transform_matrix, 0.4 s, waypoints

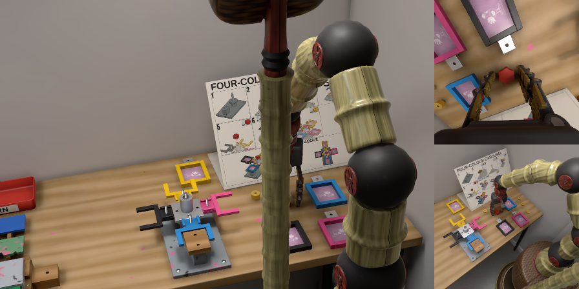R 503 69 27, 0 0 -100, 27 96 0, 58. Camera -799 341 1059, 84 -7 -54, -11 -99 -5
matrix: -0.963 0.269 -0.001 0.503 0.269 0.963 0.000 0.069 0.001 0.000 -1.000 0.027; gripper: 0.058

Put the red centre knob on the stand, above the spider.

matrix: -0.963 0.269 0.001 0.503 0.269 0.963 0.001 0.069 -0.001 0.001 -1.000 0.027; gripper: 0.030
